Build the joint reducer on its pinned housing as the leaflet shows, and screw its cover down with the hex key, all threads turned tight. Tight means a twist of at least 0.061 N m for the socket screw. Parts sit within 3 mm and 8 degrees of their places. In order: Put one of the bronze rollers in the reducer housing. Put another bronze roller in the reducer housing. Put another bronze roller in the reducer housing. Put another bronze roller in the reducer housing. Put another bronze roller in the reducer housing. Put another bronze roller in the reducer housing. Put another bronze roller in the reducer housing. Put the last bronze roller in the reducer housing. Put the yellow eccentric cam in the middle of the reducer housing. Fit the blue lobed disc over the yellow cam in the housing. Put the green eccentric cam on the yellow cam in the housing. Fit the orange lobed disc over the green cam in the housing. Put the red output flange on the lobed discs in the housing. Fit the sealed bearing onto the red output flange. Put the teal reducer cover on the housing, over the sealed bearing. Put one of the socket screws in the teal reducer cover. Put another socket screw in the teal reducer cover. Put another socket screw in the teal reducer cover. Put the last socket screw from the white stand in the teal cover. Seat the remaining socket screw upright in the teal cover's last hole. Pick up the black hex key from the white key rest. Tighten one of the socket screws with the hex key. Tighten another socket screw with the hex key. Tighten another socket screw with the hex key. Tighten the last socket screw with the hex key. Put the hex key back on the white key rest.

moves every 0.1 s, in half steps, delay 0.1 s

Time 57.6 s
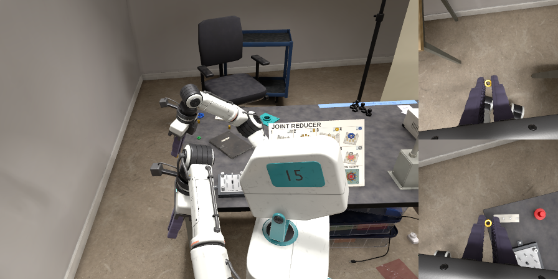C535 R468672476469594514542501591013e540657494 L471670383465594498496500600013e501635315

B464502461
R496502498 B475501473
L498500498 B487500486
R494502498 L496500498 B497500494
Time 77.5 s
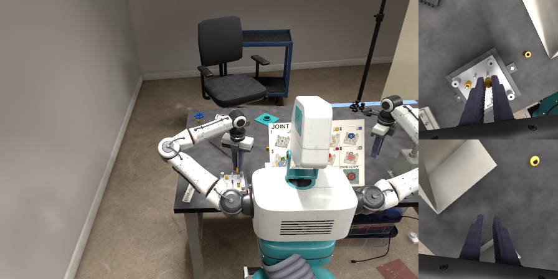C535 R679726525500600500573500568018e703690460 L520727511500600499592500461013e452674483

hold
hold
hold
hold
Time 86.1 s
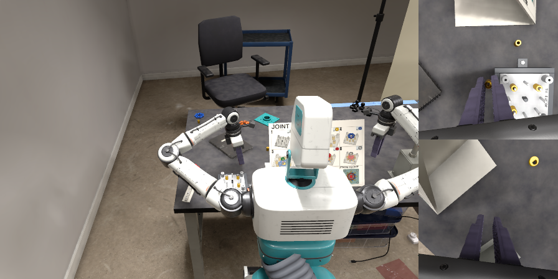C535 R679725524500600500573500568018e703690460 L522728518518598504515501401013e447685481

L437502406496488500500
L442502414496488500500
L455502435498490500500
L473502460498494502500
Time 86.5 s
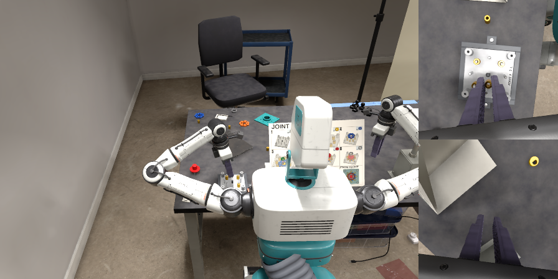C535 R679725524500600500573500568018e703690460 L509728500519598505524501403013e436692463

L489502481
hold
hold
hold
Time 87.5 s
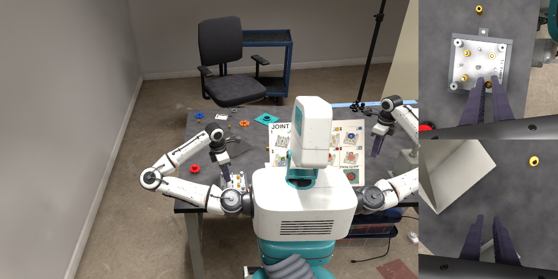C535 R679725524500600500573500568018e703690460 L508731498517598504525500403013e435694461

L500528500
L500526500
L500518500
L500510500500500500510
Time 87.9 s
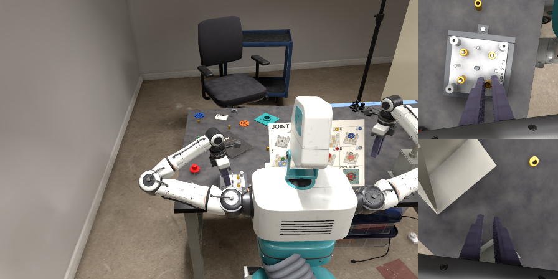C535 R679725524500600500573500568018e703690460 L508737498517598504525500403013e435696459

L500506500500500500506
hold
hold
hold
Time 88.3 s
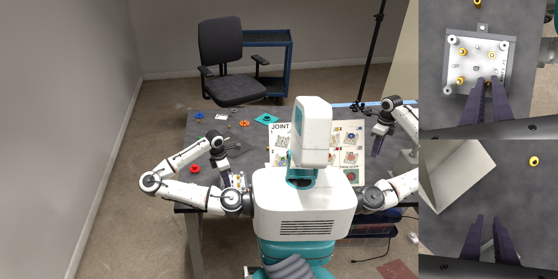C535 R679725524500600500573500568018e703690460 L508738498517598504525500403018e435696459

hold
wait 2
L500486500
L504472502500498500500
L522466506498492502500
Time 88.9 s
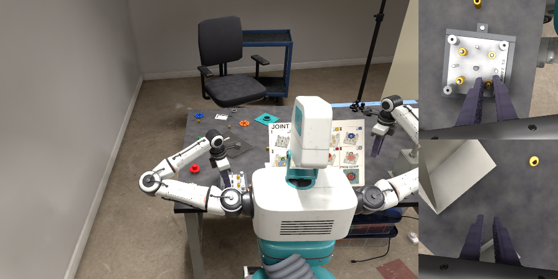C535 R679725524500600500573500568018e703690460 L508736498517598504525500403019e435695460

L545466511496482506512e528452562
L577480519497468510500e557432594
L604494525495458512500e586422616
L614502528493454513500e610424615
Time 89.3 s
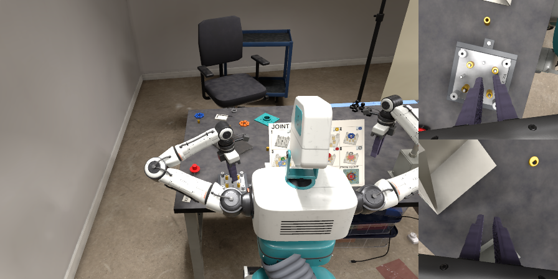C535 R679725524500600500573500568018e703690460 L521731501510599504542500409030e447681480

L612508526491456513500e619434598
L590518520493464509500
L561528514496474504500
L531528508
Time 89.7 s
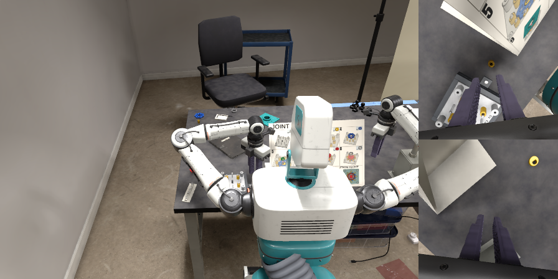C535 R679726524500600500573500568018e703690460 L543733506500600500567500426031e469671497

L510524503500496498500
L502514500
hold
hold
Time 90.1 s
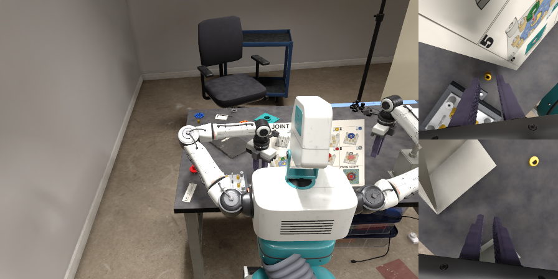C535 R679725524500600500573500568018e703690460 L545737507500600500570500429031e470672499

hold
L500506502
L500512502
L498518500
L500522500
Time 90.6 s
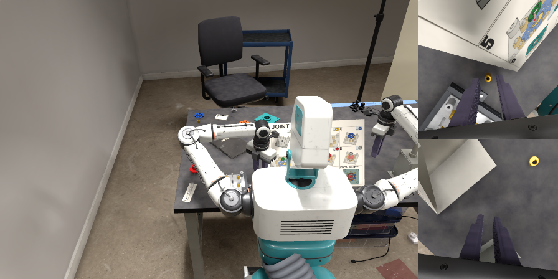C535 R679725524500600500573500568018e703690460 L545739507501600500570499429031e470673499

L500524502
L500524500
L500518500
L500510500
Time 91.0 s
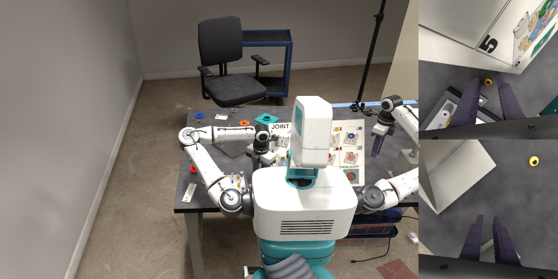C535 R679725524500600500573500568018e703690460 L545744507500600500570499429031e470676500

hold
L500500500
L500500500500500500470
hold
hold
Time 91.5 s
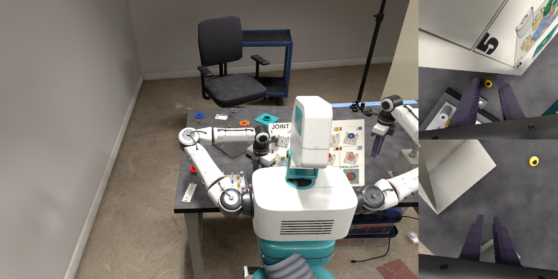C535 R679725524500600500573500568018e703690460 L545745507500600500570500429031e470676500

hold
hold
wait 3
L500490500
L500478500
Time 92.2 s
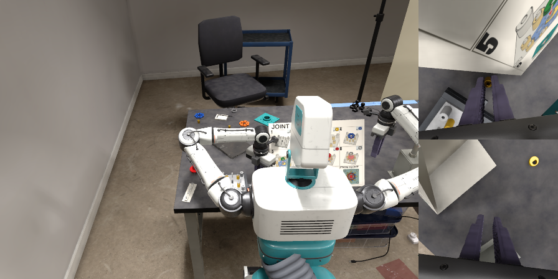C535 R679725524500600500573500568018e703690460 L545745507500600500570499429013e470676500

L500460500
L498446500e503472486
L490442499500494502500
L480446497500486502500
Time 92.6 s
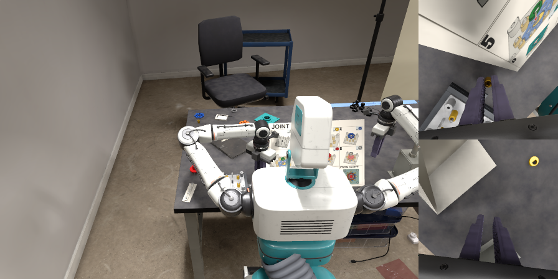C535 R679725524500600500573500568018e703690460 L545735507500600500570500429013e470671497

L458462495500470500500
L435480492500456500500
L423494489500450500500
L425502489498450500500
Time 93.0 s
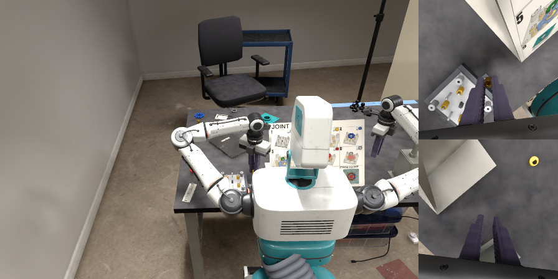C535 R679725524500600500573500568018e703690460 L534728506501600500586500450013e459671488

L445504492498462502500e457510459
L466504494500478502500
L484502497500490502500
hold
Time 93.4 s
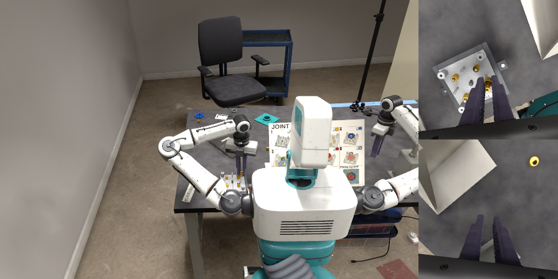C535 R679725524500600500573500568018e703690460 L523729504501600500596500472013e452673481

hold
hold
hold
L500504502
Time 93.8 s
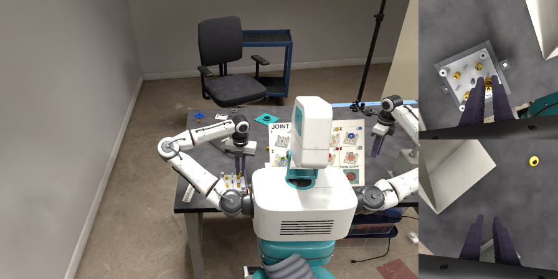C535 R679725524500600500573500568018e703690460 L523729504500600500596500473013e452673482

L500510502
L500516500
L500522500
L500528500
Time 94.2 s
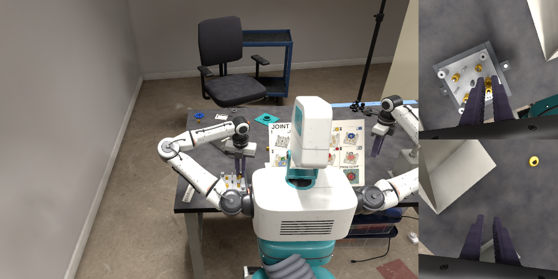C535 R679725524500600500573500568018e703690460 L523732504500600500596500473013e452675482

L500530500
L500526500
L500518500
L500512500500500500510
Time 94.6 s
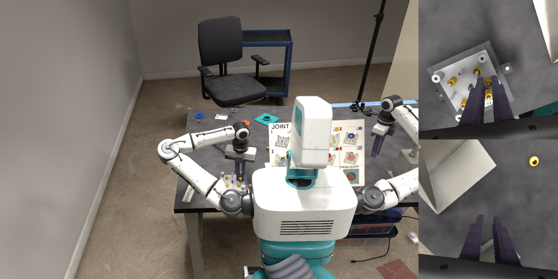C535 R679725524500600500573500568018e703690460 L523738504500600500596500473013e451677483

L500506500500500500505
hold
hold
hold
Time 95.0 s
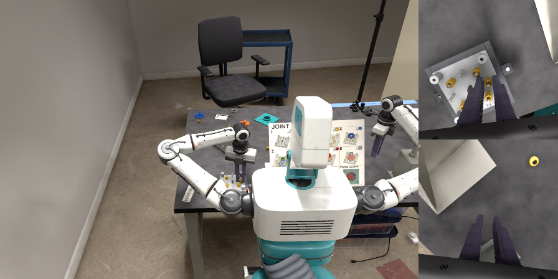C535 R679725524500600500573500568018e703690460 L523739504500600500596500473023e451677483

hold
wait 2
L500488500
L500476502
L503466516
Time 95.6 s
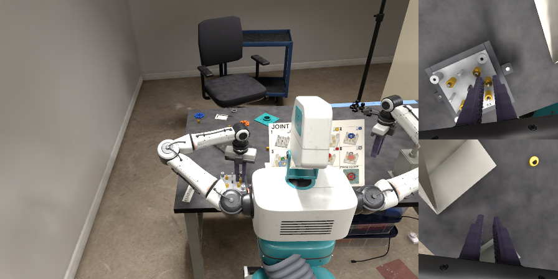C535 R679725524500600500573500568018e703690460 L523737504500600500596500473018e451676483

L506462534500500500512
L512472563e528482524
L518486589e539486535
L521498607e547494545
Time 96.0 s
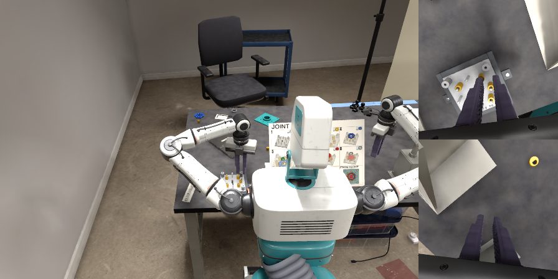C535 R679725524500600500573500568018e703690460 L525730515500600500596500473022e457673488

L524504613e554500550
L532504612e562500552
L542502609e574500553
L557500602e588500552
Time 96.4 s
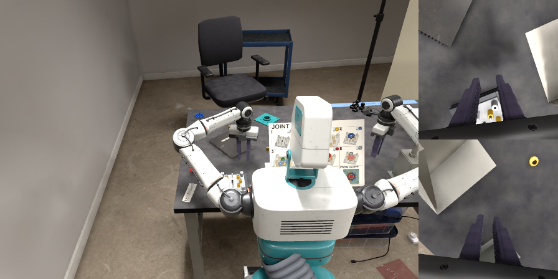C535 R679725524500600500573500568018e703690460 L531730539500600499596500473030e472673500

L571498593e600500549
L580496589e611504544
L584498584e623508538
L585506570e622516528
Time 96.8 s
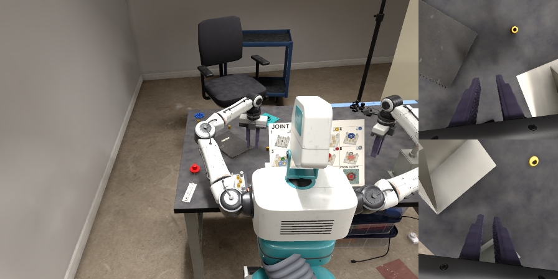C535 R679725524500600500573500568018e703690460 L547729559500600499596500473030e497674510

L582514556e617522516
L567526537e589524508
L547534519e550522505
L523532508
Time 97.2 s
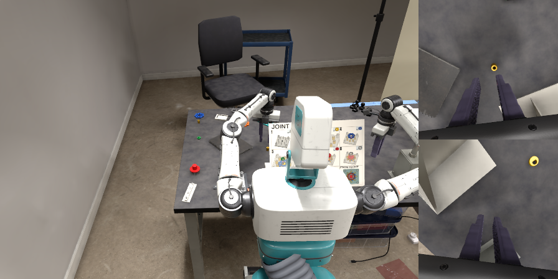C535 R679726524500600500573500568018e703690460 L562733570500600499596500473030e517679513

L506524504
L500512502
hold
hold
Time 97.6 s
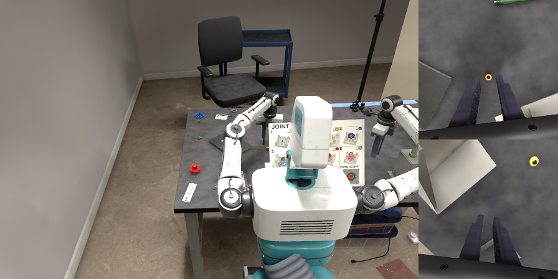C535 R679725524500600500573500568018e703690460 L564738570500600500596500473030e517681513

L500504500
L502510500
L502520500
L500526502
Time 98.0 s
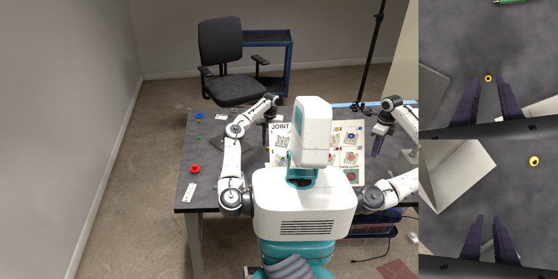C535 R679725524500600500573500568018e703690460 L564740570500600500596500473030e516682514

L500526502
L500522500
L500516500
L500510500
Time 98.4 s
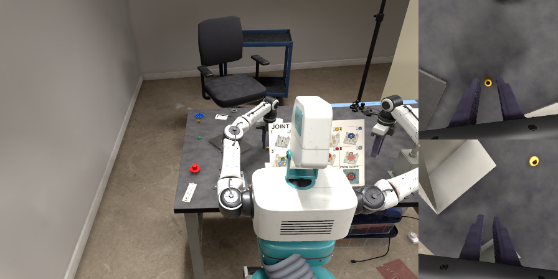C535 R679725524500600500573500568018e703690460 L564745571500600500596500473030e515684514

hold
hold
L500500500500500500470
hold
hold
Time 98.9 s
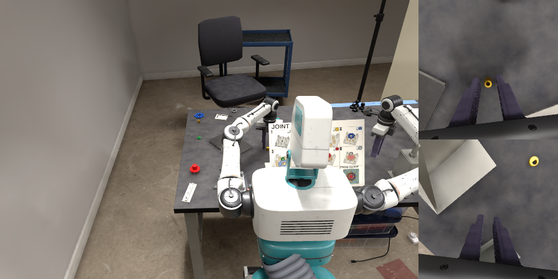C535 R679725524500600500573500568018e703690460 L564745571500600500596500473024e515684514

hold
hold
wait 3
L500488500
L500472500
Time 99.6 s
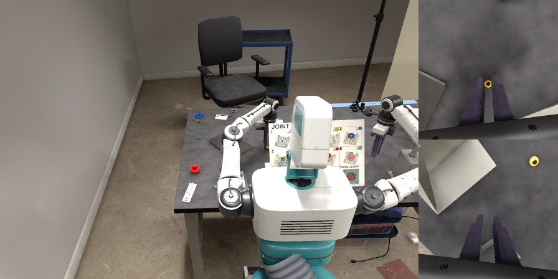C535 R679725524500600500573500568018e703690460 L564744571500600500596500473013e515684514

L500448500
L496432498
L481430491500496500500e495462488
L459442483500494500500e459460489
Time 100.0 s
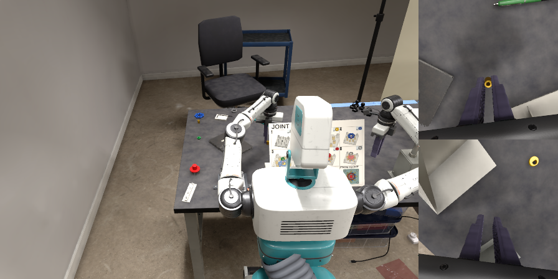C535 R679725524500600500573500568018e703690460 L563731570500600500597500474013e516678512

L433462465500492500500e411466490
L418482446498492500500e378474482
L413494426498492500500
L412500414498494500500
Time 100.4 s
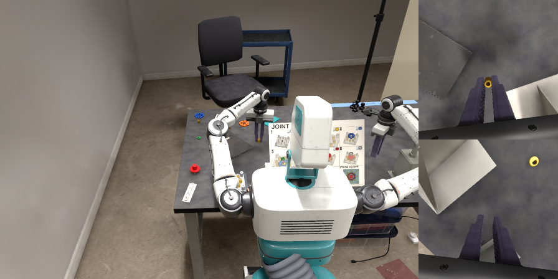C535 R679725524500600500573500568018e703690460 L546726558500600501598500480013e491671508

L415502406496494500500
L419504401e392500445
L423506399496498500500e399504437
L423506397498498500500e405512432
